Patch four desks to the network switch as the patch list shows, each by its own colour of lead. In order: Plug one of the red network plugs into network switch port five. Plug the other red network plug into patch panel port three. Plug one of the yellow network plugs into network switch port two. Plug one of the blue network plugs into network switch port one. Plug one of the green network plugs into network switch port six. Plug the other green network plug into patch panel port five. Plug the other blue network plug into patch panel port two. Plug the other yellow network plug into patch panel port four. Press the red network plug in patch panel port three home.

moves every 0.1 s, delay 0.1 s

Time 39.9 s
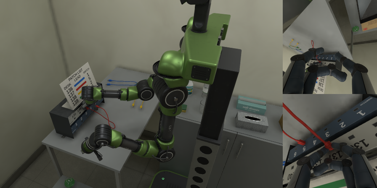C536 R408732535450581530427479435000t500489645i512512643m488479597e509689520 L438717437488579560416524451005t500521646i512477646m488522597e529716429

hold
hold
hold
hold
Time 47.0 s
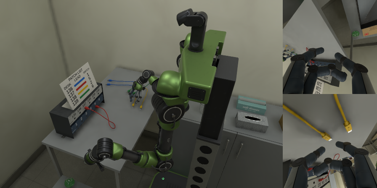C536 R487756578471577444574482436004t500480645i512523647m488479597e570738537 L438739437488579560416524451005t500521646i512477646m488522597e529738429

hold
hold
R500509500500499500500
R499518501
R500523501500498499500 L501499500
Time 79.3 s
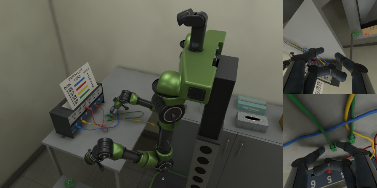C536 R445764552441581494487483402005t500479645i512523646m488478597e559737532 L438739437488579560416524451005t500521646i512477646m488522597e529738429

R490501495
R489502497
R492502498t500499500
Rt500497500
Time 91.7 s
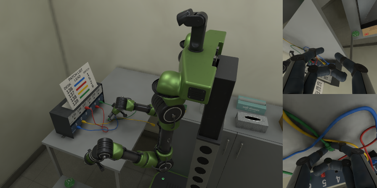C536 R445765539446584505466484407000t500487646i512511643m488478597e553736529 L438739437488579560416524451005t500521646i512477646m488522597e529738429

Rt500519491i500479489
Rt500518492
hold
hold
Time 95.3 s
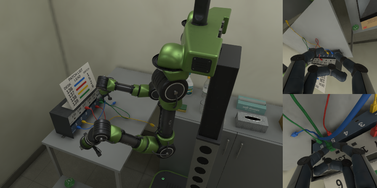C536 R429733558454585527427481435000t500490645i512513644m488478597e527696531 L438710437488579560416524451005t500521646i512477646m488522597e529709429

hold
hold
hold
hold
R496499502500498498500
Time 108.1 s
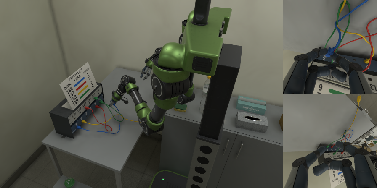C536 R505710594447578467522476406005t500479646i512523646m488478597e574709532 L451733544463583542450520416000t500510645i512487643m488522597e517703459

L472496448499487500500
L468497451500485500500
L463497455500484500500
L458498461500481500500
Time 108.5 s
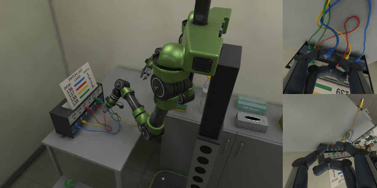C536 R505710594447578467522476406005t500479646i512523646m488478597e574709532 L442732526458583535463520409000t500510645i512487643m488522597e516705452

L454499467499479500500
L450500478499478501500
L449500489499478501500
L453501499500482501500
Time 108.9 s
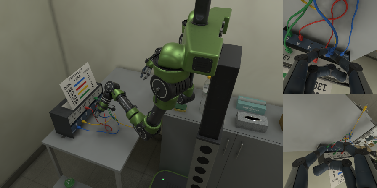C536 R505710594447579467522476406005t500479646i512523646m488478597e574709532 L426732515451584524485519403000t500510645i512487643m488522597e510703454

L460501504500487501500
L475501504
hold
L497499499
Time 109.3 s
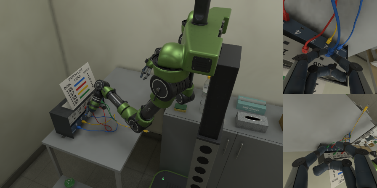C536 R505711594447579467522476406005t500479646i512523646m488478597e574709532 L412733516447583515502519402000t500510645i512487643m488522597e500698462

hold
hold
hold
L495499503502500499500
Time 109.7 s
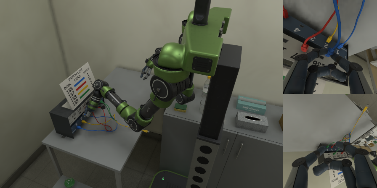C536 R505710594447579467522476406005t500479646i512523646m488478597e574709532 L411733516446583515502519402000t500510645i512487643m488522597e499697463

L490499506503500497500
L487498507
L487499505
L489499504
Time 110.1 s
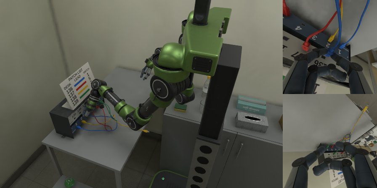C536 R505710594447579467522476406005t500479646i512523646m488478597e574709532 L408733518448584517503521402000t500510645i512487643m488522597e496696464

L492499502
L495498501
hold
hold
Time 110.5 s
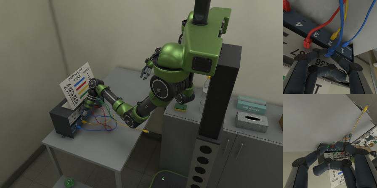C536 R505710594447579467522476406005t500479646i512523646m488478597e574709532 L405733519449584517503521402000t500510645i512487643m488522597e494694466

hold
hold
L497500501
L494500502
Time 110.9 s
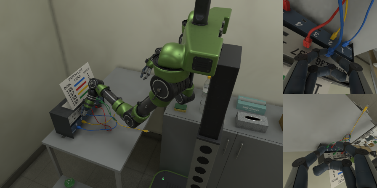C536 R505710594447579467522476406005t500479646i512523646m488478597e574709532 L405732519449584517503521402000t500510645i512487643m488522597e494694466

L491500503
L489499504
L489499504
L489499504
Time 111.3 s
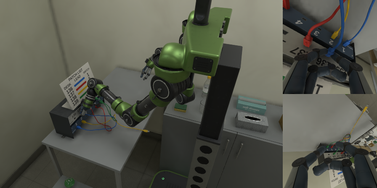C536 R506710593447578467522476406005t500479646i512523646m488478597e574709532 L403733520449584517503521402000t500510645i512487643m488522597e492692467

L489500504
L493500502
L499499500
L504499497
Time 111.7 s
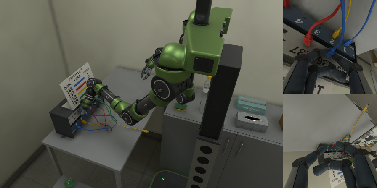C536 R506710593447578467522476406005t500479646i512523646m488478597e574709532 L402733520449585517503521402000t500511645i512488642m488522597e491691468

hold
L504499498
hold
hold
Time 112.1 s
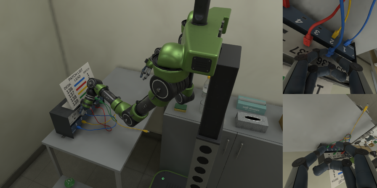C536 R505711594447579467522476406005t500479646i512523646m488478597e574709532 L402733520449584517503521402000t500510645i512487643m488522597e492692467

hold
hold
Lt500514499i500490499
Lt500512498i500491498
Lt500510496
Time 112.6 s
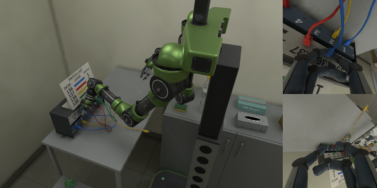C536 R505710594447579467522476406005t500479646i512523646m488478597e574709531 L403733520448584517503522402000t500511645i512487643m488522597e492692467

Lt500509499i500488500
Lt500502502i500495503
Lt500500503i500499504
Lt500497502i500503503
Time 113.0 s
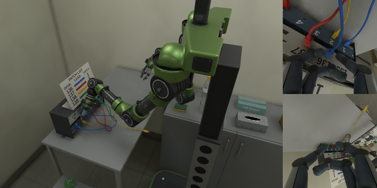C536 R505710594447579467522476406005t500479646i512523646m488478597e574709531 L403732520449584517503521402008t500524643i512475642m488522597e493692467

Lt500497501i500503503
hold
hold
hold
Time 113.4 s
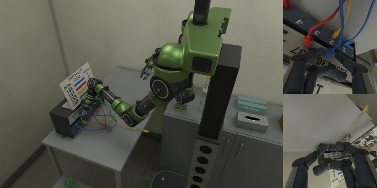C536 R505710594447579467522476406005t500479646i512523646m488478597e574709532 L403733520449584517503521402004t500521645i512477647m488522597e492692467

hold
L514493493506499503500
L528486487514496505500
L544483481526491502500
L552485478536486497500
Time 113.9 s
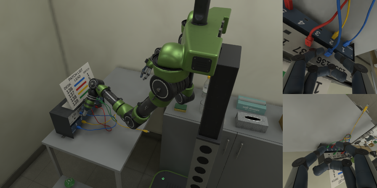C536 R505711594447579467522476406005t500479646i512523646m488478597e574709532 L406731519446582521504527404004t500520645i512477647m488522597e496696464

L553491478542483489500
L551496480544482484500
L550499482543481479500
L553501482542481475500
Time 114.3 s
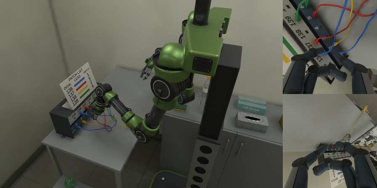C536 R506710593447578467522476406005t500479646i512523646m488478597e574709532 L423727512447572545523564426004t500520645i512477647m488522597e510705447

L554501482540483471500
L555502482539485469500
L556502482534484465500
L557504483527483460500
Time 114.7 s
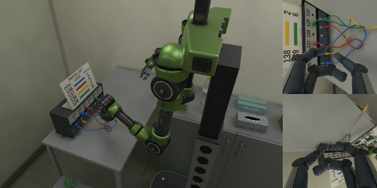C536 R505710594447579467522476406005t500479646i512523646m488478597e574709532 L441727507456561566557575468004t500520645i512477647m488522597e525709433

L557506486521483456500
L554510489516484454500
L551513492510483453500
L546515494504483452500
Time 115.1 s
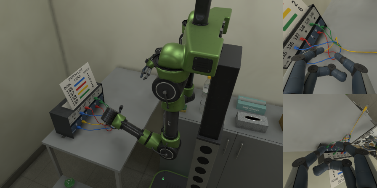C536 R505710593447579467522476406005t500479646i512523646m488478597e574709532 L460729502471560575590544500004t500520645i512477647m488522597e538709427

L542515496499483451500
L538515497497483451500
L535514498496484451500
L534514498496485451500
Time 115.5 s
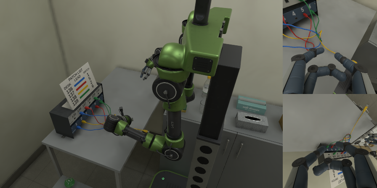C536 R505710594447579467522476406005t500479646i512523646m488478597e574709532 L475735500492570571597490521004t500520645i512477647m488522597e542708425

L534514497496485451500
L534515497495485451500
L535515497492485451500
L536516497490485452500
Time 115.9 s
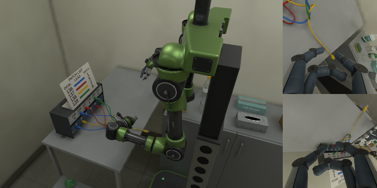C536 R505710594447579467522476406005t500479646i512523646m488478597e574709532 L487740499520570568572442539004t500520645i512477647m488522597e544708425

L537517498485484453500
L538519499482484455500
L537528503480484458500
L535538508480485463500
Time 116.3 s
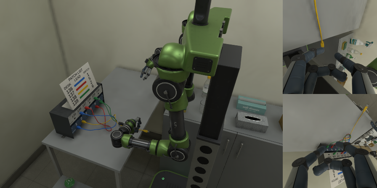C536 R505710593447579467522476406005t500479646i512523646m488478597e574709532 L499745498546563563524423559004t500520645i512477647m488522597e549707423

L524545513485488474500
L512544515491493485500
L503530511
L500516506
